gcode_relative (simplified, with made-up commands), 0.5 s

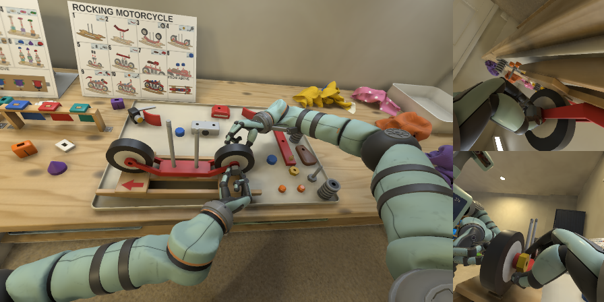R 518 -233 96, -52 66 -54, 27 73 63, 24, tips 13 14 105, 12 65 105, 5 37 62. L 454 -207 92, 92 -38 8, 33 88 36, 9, tips 13 -24 104, 13 -53 105, 5 -38 52. Base. Head -25 31. Camera 237 -39 453, 58 -36 -73, -39 -91 13

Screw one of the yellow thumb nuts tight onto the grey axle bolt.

T1 G91 G1 X-0.3 Y-0.3 Z1.3 A0.0 B0.0 C0.0 S16.2
T1 M100 (thumb) -0.2 5.5 -0.1
T1 M100 (index) 0.0 -5.3 0.0
T2 G91 G1 X-0.3 Y0.8 Z-0.5 A0.1 B0.2 C0.4 S0.0
